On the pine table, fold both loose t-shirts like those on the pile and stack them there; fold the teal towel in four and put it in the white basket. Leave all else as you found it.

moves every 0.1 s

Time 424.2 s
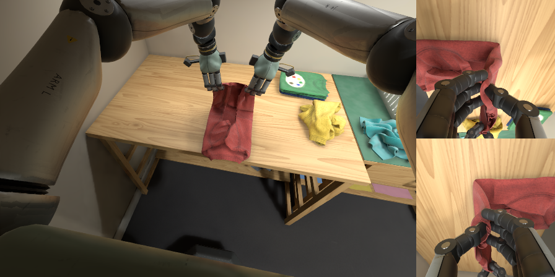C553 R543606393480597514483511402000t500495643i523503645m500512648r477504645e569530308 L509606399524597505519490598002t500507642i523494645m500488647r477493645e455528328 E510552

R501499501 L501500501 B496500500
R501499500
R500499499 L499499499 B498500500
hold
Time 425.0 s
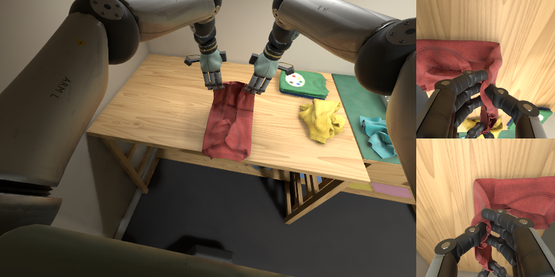C553 R543606395480597514483511402000t500495643i523503645m500512648r477504645e566530308 L509606400524597505519490598002t500507642i523494645m500488647r477493645e458529328 E510552

hold
R499502488502500500500 L496502489502500500500
R498503479505500499500 L494503481505500499500
R498501476507500499500 L493501478507499499500
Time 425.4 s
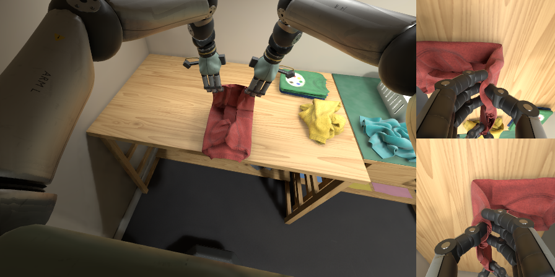C553 R543607391481597518483514403000t500495643i523503645m500512648r477504645e578529305 L508607396524597508519487597002t500507642i523494645m500488647r477493645e447527328 E510552

R497501475507500499500 L494500477507499499500
R497503475506500499500 L495502477507500498500
R497505475506500500500i500499500r500499500 L494504476507500498500
R497506475507500500500 L494506476507500498500
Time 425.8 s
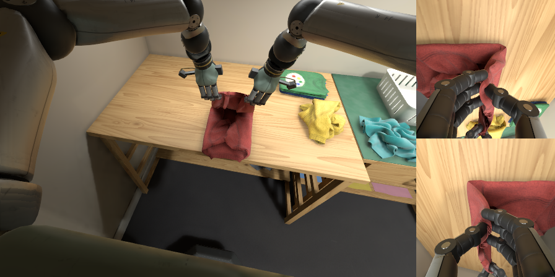C553 R541608381482594528483525405000t500495643i523503645m500512648r477504645e595530300 L506608387526595519518475595002t500507642i523494645m500488647r477493645e428527328 E510552

R497507473508500499500 L494507475508500498500
R496510472508499499500t500507497 L495510474509500498500
R496513473508499499500 L495513474509500498500
R496516474509500499500 L495516473509500499500
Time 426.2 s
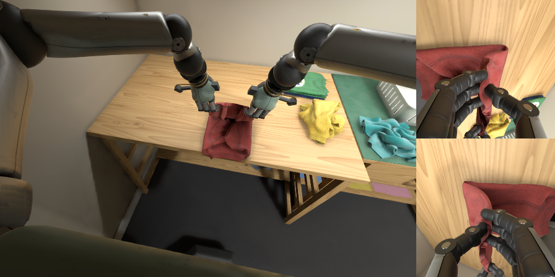C552 R540612370484590540484537409000t500495643i523502645m500512648r477504645e606533294 L503613377529590532516463591001t500507642i523494645m500488647r477493645e416530326 E510552

R497517474509500498500 L495517475509500499500
R497518475509500498500 L495518476509500498500
R496519476509500499500 L495519476509500498500
R496519477509500499500 L496518478509500499500
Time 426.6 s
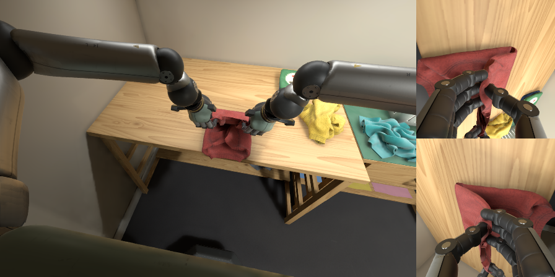C552 R538620360486584552485550415000t500495643i523502645m500512648r477504645e612539291 L501620367531584544515450585001t500507642i523494645m500488647r477493645e409536325 E510552

R497519479508500498500 L497519479508501499500
R497518481508500499500 L497519481508501499500e496513500
R497518483508500499500e502514500 L497519483508500499500e498514501
R498518485508500498500e500514500 L498518485508500499500e499517502
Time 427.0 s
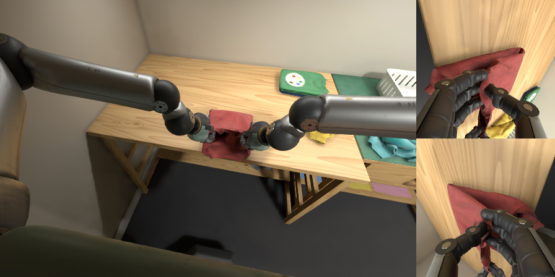C552 R537629352488578562486560422000t500496643i523502645m500512648r477504645e614545290 L500629359532578554514440578001t500507642i523494645m500488647r477493645e407541325 E510552

R497518487508500498500i500499500e500517502 L498518487508500499500e499517501
R497518488508501498500e498520501 L499518488509499499500
R498516489508501498500e498518500 L499517490508499499500r500501500
R499509494t500507497r500499500 L499510493505500500500
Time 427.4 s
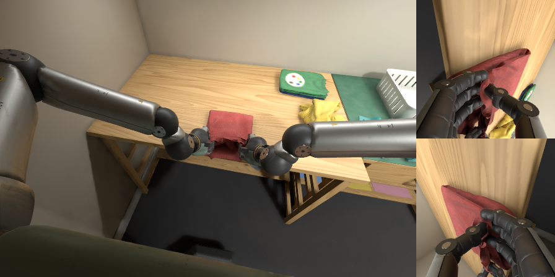C552 R536637348491570571487570429000t500496643i523501645m500512648r477504645e613552290 L499637354533570563512430571001t500507642i523494645m500488647r477493644e408549325 E510552

R500503497m500489497 L499503497502500500500
R500499499501500500500 Lt500494498i500501500
Rm500489496r500498499
Rm500489496 Lr500501500
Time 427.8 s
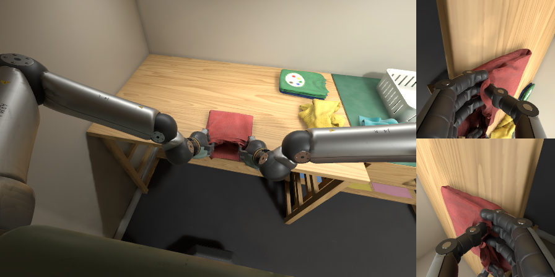C552 R536638347492569572487571431000t500496643i523501644m500511648r477503644e613553290 L499638354533569564512429570001t500507643i523494645m500488647r477494645e407550325 E510552

Rt500508496 Lt500493497i500502499m500508497
Lt500494497r500502499
R499498500t500503498i500502500m500492496r500502500 L500498499t500497499i500499500m500506498r500499500
R499498500499500500500t500499500i500505501m500494497r500504501 L501497499t500502501i500496501m500503499r500497501
R499497499497500500500t500491502i500510502m500500499r500509502 L501496499498500500500t500510502i500490502m500497500r500491502
R499497498496500500500t500494502i500506502m500497499r500505502 L501496499496500501500t500507502i500494502m500500499r500495502
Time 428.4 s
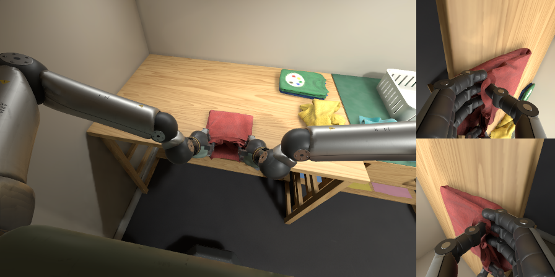C552 R536637347491570571487569429000t500494643i523506645m500511647r477506645e613553291 L499637354533570564512430570004t500509644i523491645m500488647r477491646e408549325 E510552

R499497498494500501500t500490502i500507501m500501499r500506501 L500497498494500502500t500510502i500493501m500497500r500494501
R500498497492500501500t500491501i500508501m500505500r500507501 L500498497492500502500t500509500i500493500m500494500r500493500
R500499495489500502500t500490500i500510500m500509499r500509500 L499499494489500502500t500507500i500494500
R498501491487500502500m500508500 L498501491487499502500t500504500
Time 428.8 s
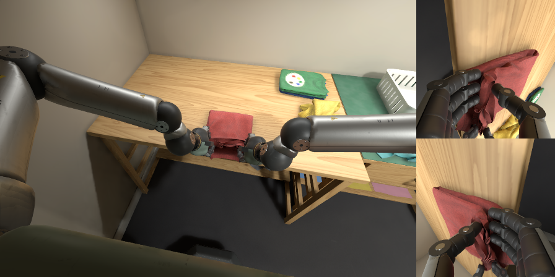C552 R535637346490578561486560421013t500484645i523515647m500514647r477514647e612550291 L499637352531578554515440579019t500519645i523483646m500483647r477483646e409547326 E510552

R498501488487501501500r500505500 L498502488487499503500
R497502486486501500500 L498502487487499504500
R497503485487501501500 L497502485487499504500
R497502484488500502500t500499500i500501500m500501500r500501500 L497502483489500503500t500501500i500498500m500499500r500499500
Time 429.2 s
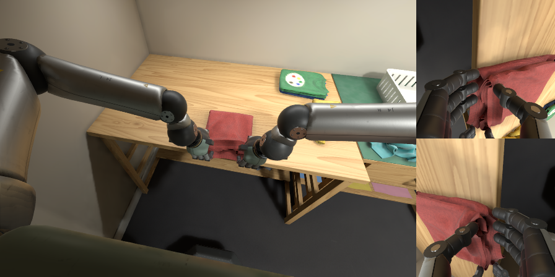C552 R534638340489589545484543411022t500479645i523519646m500519647r477519646e610548293 L498638346526589538516457589022t500521645i523482646m500481647r477481646e411544327 E510552

R498501482491500501500t500499500m500501500r500501500 L497501482492500501500
R497499482495500501500t500498500i500502500m500502500r500502500 L497500482494500501500t500502500m500498500r500498500
R497495482t500495500i500505500m500505500r500505500 L497496483t500505500i500495500m500495500r500495500
R498491484t500498500i500502500m500502500r500502500 L498490484t500502500i500499500m500498500r500498500
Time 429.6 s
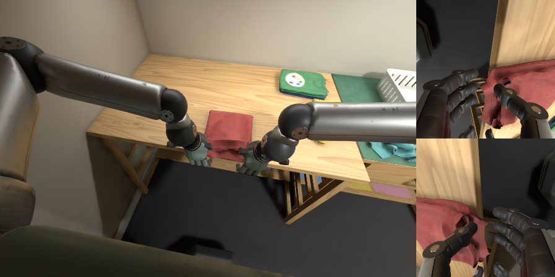C552 R533638332487592537484534408026t500478645i523521646m500521647r477521647e611547293 L497638339525592530517466592026t500522645i523479646m500479647r477479646e411543327 E510552

R498485488501500499500t500496500i500504500m500504500r500504500e497488502 L498485488502500500500t500504500i500496500m500496500r500496500
R499482493503500499500t500498500i500501500m500501500r500501500e496485502 L499481493504500499500t500502500i500499500m500499500r500499500
R499481498504500499500t500495500i500505500m500505500r500505500 L500481498504500499500t500505500i500495500m500495500r500495500
R500483501504500499500t500492500i500507500m500507500r500507500 L500483502504500499500t500507500i500493500m500493500r500493500
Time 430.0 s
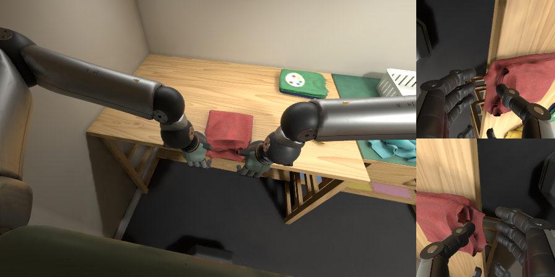C552 R533631329488591540484538409032t500474645i523524647m500524647r477524647e610541293 L496631336526591534516462591032t500526645i523476647m500476647r477476646e411539326 E510552

R500489502503500500500t500490500i500510500m500510500r500510500 L500489502503500500500t500510500i500490500m500490500r500490500
Rt500488500i500511500m500511500r500511500 Lt500512500i500489500m500489500r500489500
Rt500488500i500512500m500512500r500512500 Lt500512500i500488500m500488500r500488500
Ri500508500
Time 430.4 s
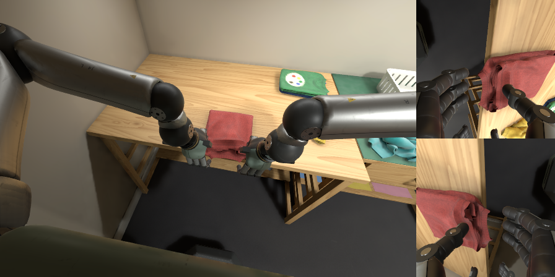C552 R532628330488590542484540410055t500463645i523536647m500536647r477536647e610540293 L496628337526590536516459590055t500537645i523464647m500464647r477464647e411537326 E510552

Ri500505500m500505500r500505500 Lm500495500r500495500
hold
R500499500500499499500m500501500r500501500 L501500500t500502500e500497500
R502501504501496498500t500496500i500504500m500504500r500504500 L501501504502504501500t500505500i500496500m500496500r500496500
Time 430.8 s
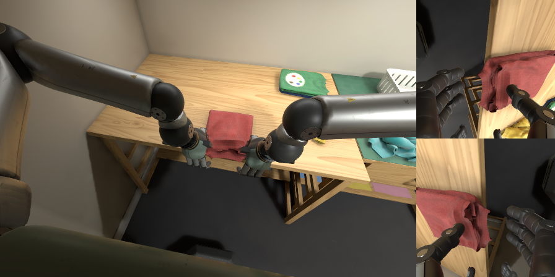C552 R532628330488590542485540410065t500458645i523541647m500541647r477541647e610540293 L496628337526590536516459590065t500542645i523459647m500459647r477459647e411537326 E510552

R504502509503492497500t500498500i500502500m500502500r500502500 L501502509503508502500t500502500i500499500m500498500r500498500
R505504511504490497500t500495500i500504500m500504500r500504500 L502504512504510502500t500505500i500496500m500496500r500496500
R506506512504489496500t500498500i500501500m500501500r500501500 L502506513504511502500t500502500i500499500m500499500r500498500
R507509512503490496500t500495500i500504500m500504500r500504500 L499510513504510503500t500505500i500495500m500495500r500495500
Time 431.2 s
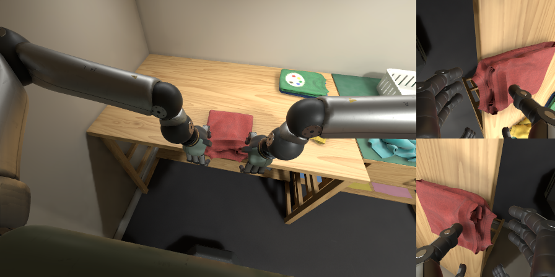C552 R535630335487588545499545411072t500454645i523544647m500544647r477544647e613542291 L497630342528589537530455584072t500546645i523456647m500456647r477456647e409539325 E510552

R507512512502490497500t500499500i500502500m500502500r500502500 L497513513503510503500t500502500i500498500m500498500r500498500
R506515510502491497500t500496500i500505500m500505500r500505500 L496515511503509503500t500504500i500495500m500495500r500496500
R505517506502492497500t500494500i500506500m500506500r500506500 L497517508503508502500t500505500i500495500m500495500r500495500
R503517502i500505500m500505500r500505500 L499517503
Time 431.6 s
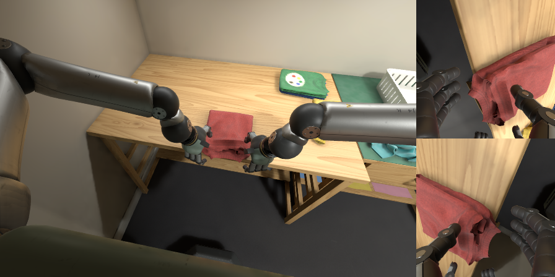C552 R537637340485588545514547413079t500451645i523548647m500548647r477548647e615547289 L496637347529588537543453577080t500549645i523452647m500452647r477452647e406543325 E510552

R501517500501499499500t500496500 L499517500501501500500
R500515500501500500500 L500515499
R499514499501500501500 L500513500501500499500
R500507499 L501507499
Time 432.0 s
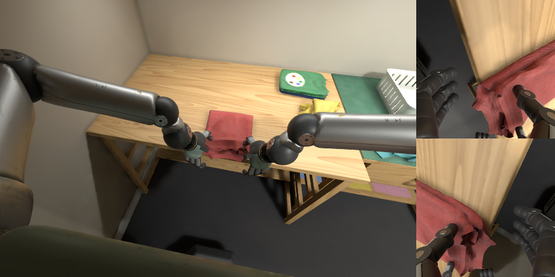C552 R538644340485587546515548414085t500448645i523551647m500551647r477551647e615552289 L496644348530587538544452576085t500552645i523450647m500450647r477449647e406549325 E510552

R500502499 L500502499
hold
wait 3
R500500499 L500500499
R500501499 L500502499
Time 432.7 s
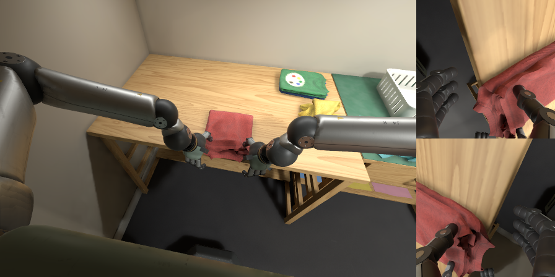C552 R538645340485587546515548414086t500447645i523551647m500551647r477551647e616553288 L496645348530587538543452576085t500552645i523450647m500450647r477449647e406549325 E510552

R500503499 L500503499
R500503499 L500503499
R500502499 L500502499
R500501499 L499501499
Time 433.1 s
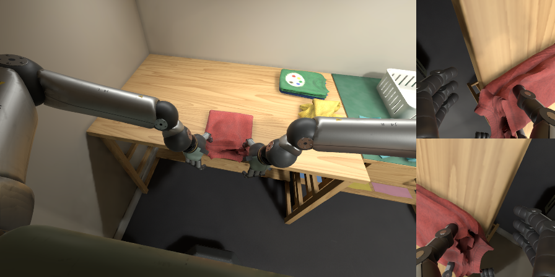C552 R538646340485587546515548414086t500447645i523551647m500551647r477551647e616554288 L496647348530587538544452576085t500552645i523450647m500450647r477449647e406550325 E510552

R500501499 L499501499
R499502499 L500502499e502500501
R499502499 L500502499e502500501
R500502499 L500501500e501500501
